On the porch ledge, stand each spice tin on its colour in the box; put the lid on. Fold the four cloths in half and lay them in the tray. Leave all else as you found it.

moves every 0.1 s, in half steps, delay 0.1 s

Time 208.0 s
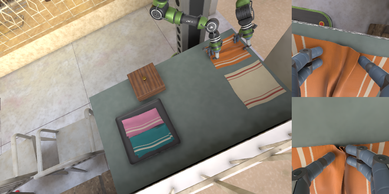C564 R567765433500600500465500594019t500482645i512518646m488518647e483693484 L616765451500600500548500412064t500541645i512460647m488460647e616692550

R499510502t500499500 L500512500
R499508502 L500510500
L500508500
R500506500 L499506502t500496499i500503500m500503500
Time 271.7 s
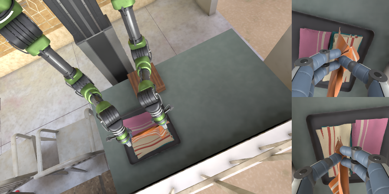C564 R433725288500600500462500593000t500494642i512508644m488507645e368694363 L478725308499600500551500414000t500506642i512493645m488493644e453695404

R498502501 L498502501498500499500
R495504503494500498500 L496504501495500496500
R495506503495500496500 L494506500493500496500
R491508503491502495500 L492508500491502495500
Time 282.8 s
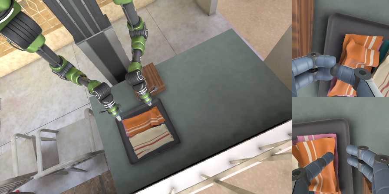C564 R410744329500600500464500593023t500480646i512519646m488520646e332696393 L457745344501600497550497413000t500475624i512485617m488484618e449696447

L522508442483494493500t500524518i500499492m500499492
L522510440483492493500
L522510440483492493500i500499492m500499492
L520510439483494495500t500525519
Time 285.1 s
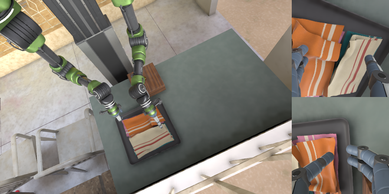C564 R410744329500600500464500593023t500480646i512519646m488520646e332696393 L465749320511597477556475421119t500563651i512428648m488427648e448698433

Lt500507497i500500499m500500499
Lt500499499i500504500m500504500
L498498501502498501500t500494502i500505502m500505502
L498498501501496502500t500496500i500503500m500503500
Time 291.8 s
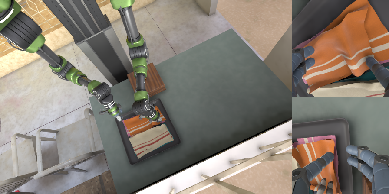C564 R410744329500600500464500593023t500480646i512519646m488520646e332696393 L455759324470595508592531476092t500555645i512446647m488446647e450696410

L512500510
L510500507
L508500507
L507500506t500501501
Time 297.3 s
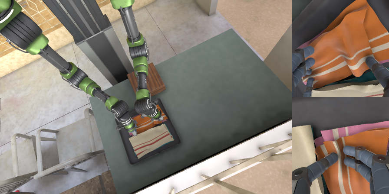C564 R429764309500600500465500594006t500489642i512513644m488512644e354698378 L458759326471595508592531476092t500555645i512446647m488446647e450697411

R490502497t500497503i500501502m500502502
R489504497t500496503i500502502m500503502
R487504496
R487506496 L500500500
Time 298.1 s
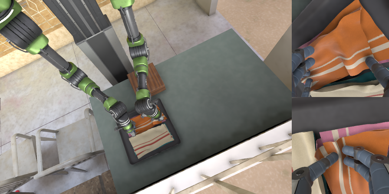C564 R427764308501600500464500593007t500488644i512512645m488513645e353698378 L458759326470595508592531476092t500555645i512446647m488446647e450697411

R486504498
Rm500502501
R492504500t500497502i500502502
hold
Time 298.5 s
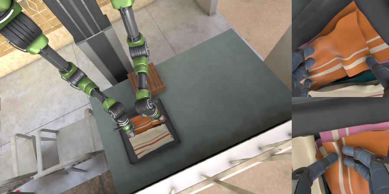C564 R425764308501600500464500593008t500487644i512512645m488513645e352698379 L458759326470595508592531476092t500555646i512446647m488446647e450697411

hold
R496506501i500502501m500501501
Rt500498501
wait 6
L499502502
hold
L499504502
hold
L501502502
L505502506
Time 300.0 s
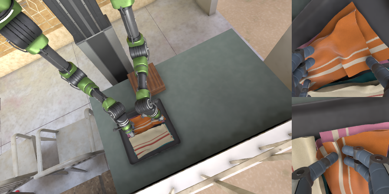C564 R425764307501600500464500593008t500488644i512512646m488513646e352698379 L458760326470595508592531475092t500555646i512446647m488446647e450697411

L507502506
L510502507
L510502507
L512502510t500502499
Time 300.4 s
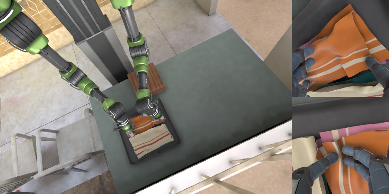C564 R425764307501600500464500593008t500488644i512512646m488513646e352698379 L459760326470595508592531475091t500554646i512446647m488446647e450697412

R496506501499500502500 L512502510
L512502510
L512502508t500503500
L512500508t500503500
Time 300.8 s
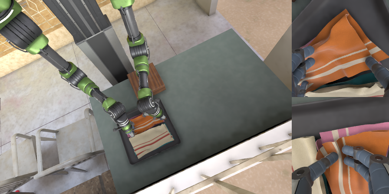C564 R425764307500600500464500593008t500488644i512512646m488513646e352698379 L461760327470595508592531475092t500554645i512446647m488446647e450697413

L512502508
L510502509
L510502507
L508500507
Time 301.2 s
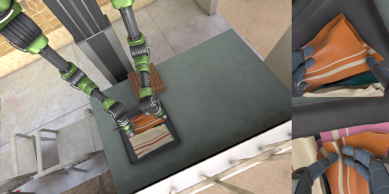C564 R425764307500600500464500593008t500488644i512512646m488513646e352698379 L463760328470595508592531475093t500555645i512446647m488446647e451697413

L507502506
Lt500503500
hold
hold
R496502501 L501496502
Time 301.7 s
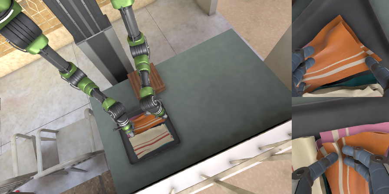C564 R425764307500600500464500593008t500488644i512512646m488513646e352698379 L464760329470595508592531475091t500554646i512446647m488446647e451697414

R496496501t500495501i500504501m500503500 L501492502t500505500
R496488501t500491501i500509501m500507500 L501484502
R498478501t500488501i500511501m500510500 L499476502
R499468502t500490501i500510501 L498466501t500499500
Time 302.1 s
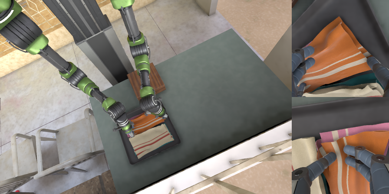C564 R424763307500600500465500593017t500482645i512516646m488517646e352698379 L464759329470595508592531475095t500558646i512446647m488446647e451697414

R499458504 L499460502t500497500
R494454505t500498500m500503500 L501454504
R491452508t500497500i500503500m500504501 L503452509t500499500i500499500m500499500
R484452510500502500500 L504452514499502498500
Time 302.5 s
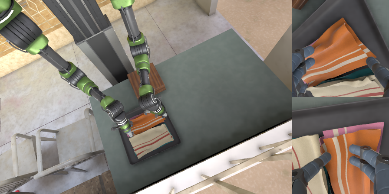C564 R424757308500600500465500593032t500475646i512524647m488523646e352698379 L464753329470595508592531476093t500556646i512446647m488446647e451697414

R480454513500504500500t500497500i500504500m500504500 L506454521497502495500t500502500i500497500m500497500
R474456517500506500500t500495500i500506500m500506500 L508456528497504491500
R468460522500506500500t500497500i500503500m500503500 L511458533497506491500t500504500i500496500m500496500
R463462525500506500500t500492500i500508500m500508500 L512460537497508489500
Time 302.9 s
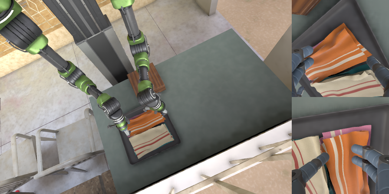C564 R421750309500600500466500594042t500470646i512529647m488529647e349698381 L465746332473596507592528474097t500557646i512444647m488444647e450698417

R461464526500508500500t500497500i500503500m500503500 L514462538497508489500t500504500i500496500m500496500
R459466525500508500500t500490500i500510500m500510500 L515464540495506488500
R459466525500508500500t500497500i500503500m500503500 L515464540495506488500t500504500i500496500m500496500
R459466525500508500500t500490500i500510500m500510500 L516464543495506488500
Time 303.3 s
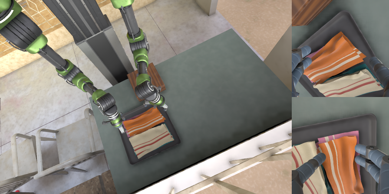C564 R415744313500600500470500595056t500463646i512536647m488536647e345698385 L468740338479598506593522470105t500562646i512440647m488440647e449698423

R459466525t500497500i500503500m500503500 L515464542495508488500t500504500i500496500m500496500
R458466527501506502500t500490500i500511500m500511500 L515464542497508489500t500502500
R459466525501506502500t500497500i500504500m500504500 L515464542497508489500t500503500i500496500m500496500
R458466527501508502500t500489500i500511500m500511500 L515464540497506489500
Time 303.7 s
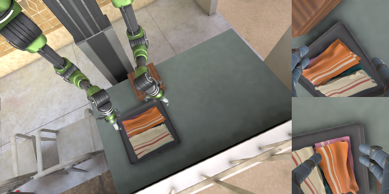C564 R409739317500600500474500596071t500455646i512544647m488544647e340698389 L470734344486599504593515466113t500566646i512436647m488436647e448698430

R459466525500508500500t500496499i500504499m500504499 L516464543495506488500t500503500i500497500m500497500
R459466525500508500500t500489499i500511499m500511499 L516464543495506488500
R461466526500508500500t500495500i500505500m500505500 L515464542495506488500t500504500i500497500m500497500
R463468525500508500500t500488500i500512500m500512500 L513466539497506489500
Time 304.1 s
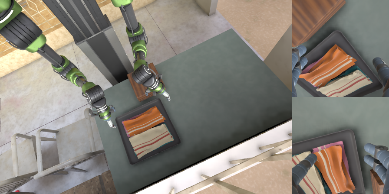C564 R402734321500600500478500598089t500446645i512552647m488552647e336697393 L473728351492600502592508462120t500569646i512432647m488432647e447698436

R466470523t500497500i500503500m500503500 L512470535497506489500t500504500i500497500m500497500
R469476520500506500500t500491500i500509500m500509500 L512474531t500502500i500498500m500498500
R474480517t500496500i500505500m500505500 L509478526498504493500t500503500i500497500m500497500
R480484513t500488500i500512500m500513500 L508482521
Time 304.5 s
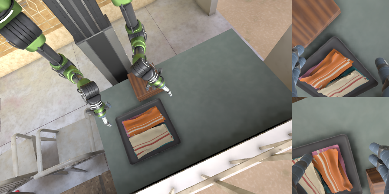C564 R397729324500600500481500598107t500437646i512561647m488561647e332696397 L475724356498600501591503459126t500573645i512428647m488428647e446697442

R484488510499502502500t500490500i500512499m500512499 L506488516499502496500
Rt500491500m500509500 L503492509
Rm500503500
R499498502
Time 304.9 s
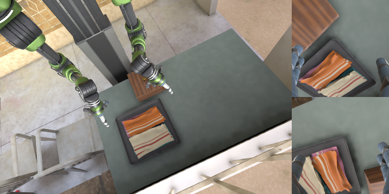C564 R395728326500600500482500598126t500426646i512574646m488575646e330695399 L476722358500600500591500458126t500575645i512426647m488426647e446697444

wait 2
R504500501t500503501i500497501m500498501
R508504500t500509503i500492503m500493502
R517508499500498500500t500505500i500494501m500495500
R525512499501496498500i500496500
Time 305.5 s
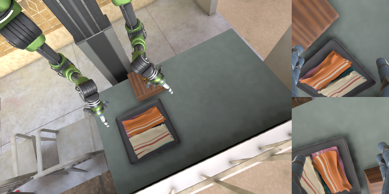C564 R395728326499600500482500598126t500428647i512572647m488572648e330695398 L476722358500600500591500458126t500575645i512426647m488426647e446697444

R534514498t500500498m500499499
R540518497500494500500t500502499i500498499m500497499
R547520495500494500500t500504499i500497499
R554522495500492500500t500504500i500497500m500496500
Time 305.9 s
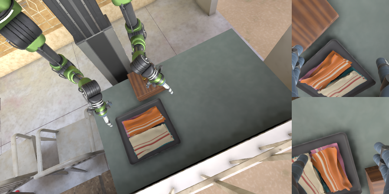C564 R400730325500600500481500598118t500432646i512567647m488567647e332696395 L476722358500600500591500458126t500575645i512426647m488426647e446697444

R556524496501492498500t500505500i500496500m500496500
R557524496501492498500t500505500i500496500m500496500
R556526496500492500500t500505500i500496500m500496500
R557524496500492500500t500505500i500496500m500496500
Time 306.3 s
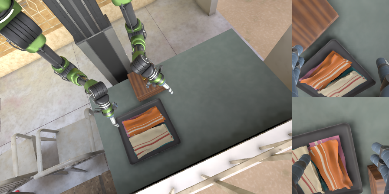C564 R408734324500600500476500597107t500438646i512562647m488562647e336697391 L477722358500600500591500458126t500575645i512426647m488426647e446697444

R556524496500492500500t500505500i500496500m500496500
R557524496501492498500t500505500i500492500m500496500
R556524494501492498500t500505500i500496500m500496500
R556526496501492498500t500505500i500493500m500492500
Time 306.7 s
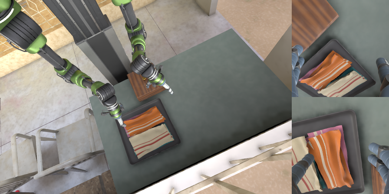C564 R418738323500600500472500596096t500444646i512557647m488557647e342698386 L477722358500600500591500458126t500575645i512426647m488426647e446697444

R556524494498492499500t500505500i500496500m500495500
R556526496500492500500t500505500i500496500m500493500
R556526496500492500500t500505500i500496500
R554526495501492498500t500505500i500496500m500495500
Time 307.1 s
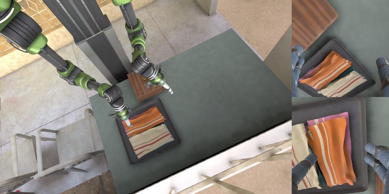C564 R427742322500600500468500595084t500449646i512551647m488551647e348698382 L477722358500600500591500458126t500575645i512426647m488426647e446697444

R547530497501492498500t500505500i500496500m500495500
R539534497t500505500i500492500m500495500
R530538498t500505500i500495500m500495500
R521538498498498499500t500505500i500495500m500495500
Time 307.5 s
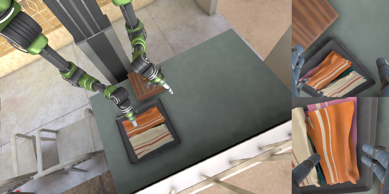C564 R435747321500600501464499593073t500455646i512546647m488545647e353698379 L477722358500600500591500458126t500575645i512426647m488426647e446697444

R515536500t500502500i500499500m500498500
R508534500t500508499i500493499m500494499
R504528501t500501500i500497500m500498500
R499520502t500506500i500495500m500495500
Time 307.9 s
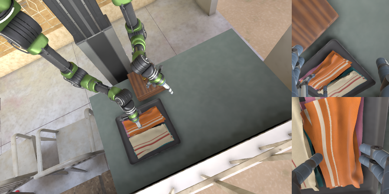C564 R438753321500600500463500593063t500460645i512541647m488540647e355698378 L477722358500600500591500458126t500575645i512426647m488426647e446697444

R499512502t500497500i500501500m500501500
Ri500501500m500501500
hold
hold
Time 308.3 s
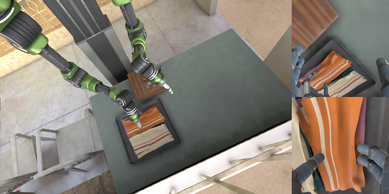C564 R438756321500600500463500593060t500461645i512538647m488538646e356698378 L477722358500600500591500458126t500575645i512426647m488426647e446697444

hold
R500502500
R498506499
R498510499
R498514499
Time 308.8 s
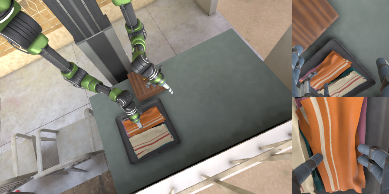C564 R438756321500600500463500593062t500460645i512539647m488539646e356698378 L477722358500600500591500458126t500575645i512426647m488426647e446697444

R500518500
R500518500
R500520500
R500518500
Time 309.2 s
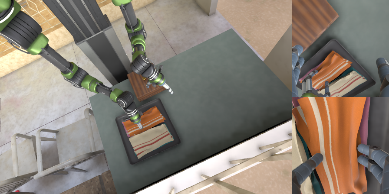C564 R438759321500600500463500593062t500460645i512539647m488539646e356698378 L477722358500600500591500458126t500575645i512426647m488426647e446697444

R498516501
R498512501
hold
hold
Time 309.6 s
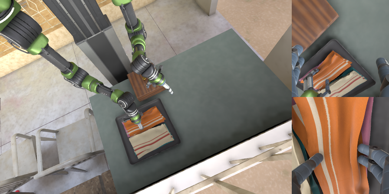C564 R438762321500600500463500593062t500460645i512539647m488539646e356698378 L477722358500600500591500458126t500575645i512426647m488426647e446697444

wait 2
R500500500
R500502500
hold
R498502501
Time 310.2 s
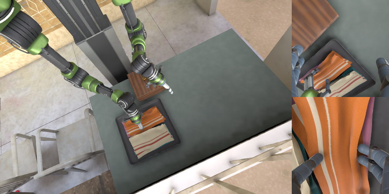C564 R438762320500600500463500593062t500460645i512539647m488539646e356698378 L477722358500600500591500458126t500575645i512426647m488426647e446697444

hold
R498502501
hold
R499502502
R499502502
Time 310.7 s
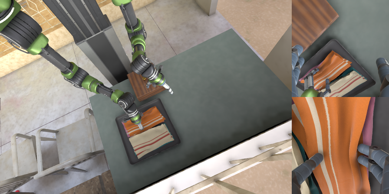C564 R438763320500600500463500593062t500460645i512539647m488539646e356698378 L477722358500600500591500458126t500575645i512426647m488426647e446697444

R499504502
hold
hold
hold
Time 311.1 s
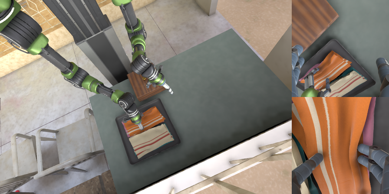C564 R438763320500600500463500593062t500460645i512539647m488539646e356698378 L477722358500600500591500458126t500575645i512426647m488426647e446697444

hold
R498500501
R498502501
R498504501
hold
R499504502
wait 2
Rt500499501i500501500m500501500
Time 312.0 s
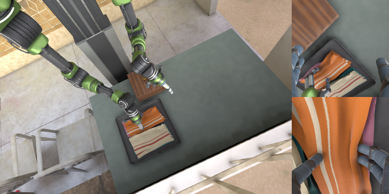C564 R438764320500600500463500593062t500460645i512539646m488539646e356698378 L477722358500600500591500458126t500575645i512426647m488426647e446697444

R498502501
R497502503t500497500i500502500m500503500
Rt500497500i500503500
R496502505t500496500
R496502507t500496500i500503500m500502500
R496502507t500495500i500504500m500503500
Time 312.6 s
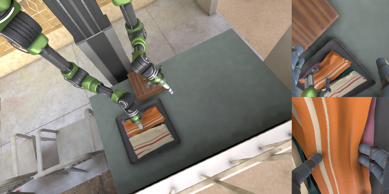C564 R438764321500600500463500593065t500459645i512541646m488541646e356698378 L477722358500600500591500458126t500575645i512426647m488426647e446697444

R496502507t500495501m500503501
R496502507t500495501i500504501m500505501
R496502507
R496504507t500496500i500501500m500505500
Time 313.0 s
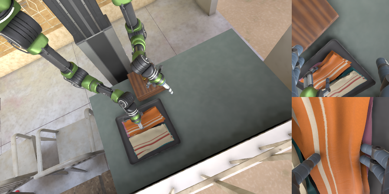C564 R438764322500600500463500593072t500455646i512544647m488543647e356698378 L477722358500600500591500458126t500575645i512426647m488426647e446697444

R496504507
Rt500502500i500498500m500498500
R496502505t500510499i500494499m500492499
Rt500517498i500489499m500486499
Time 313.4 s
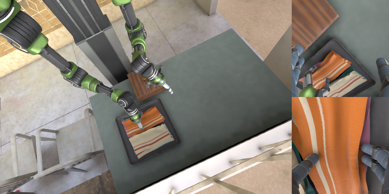C564 R438764322500600499463501593076t500452646i512545647m488546647e355698379 L477722358500600500591500458126t500575645i512426647m488426647e446697444

Rt500518498i500488499m500486499
Ri500490499m500489499
R499502502t500507500i500492500m500492500
R499502502
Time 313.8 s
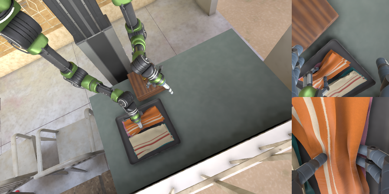C564 R437764322500600500463500593046t500469644i512533646m488531646e355698379 L477722358500600500591500458126t500575645i512426647m488426647e446697444

hold
Ri500498500m500498500
Rt500500501
hold
R499500502t500498501i500501501m500502501
Rt500491501i500509501m500510501
